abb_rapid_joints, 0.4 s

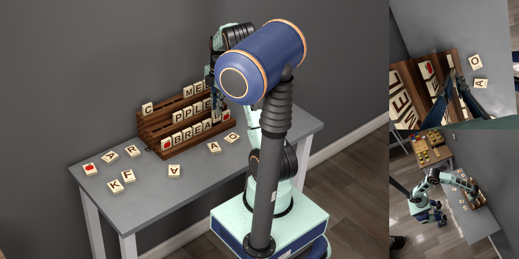R joints 14 40 -13 87 11 54 59, 543 -214 103, 0 1 -100, -100 -2 0, 11. Torso joints 383. Base. Camera -667 789 1245, 63 -47 -62, -59 -80 0
MoveAbsJ [14.0,39.9,-12.9,87.4,10.7,53.9,58.6], vmax, fine, tool0;
g_MoveTo 10.7;
Set_torso [382.9];
Set_base [0.0,0.0,0.0];

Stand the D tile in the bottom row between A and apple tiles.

MoveAbsJ [14.9,39.4,-12.3,88.7,11.6,52.3,57.4], vmax, fine, tool0;
g_MoveTo 0.0;
Set_base [0.0,-0.2,0.0];
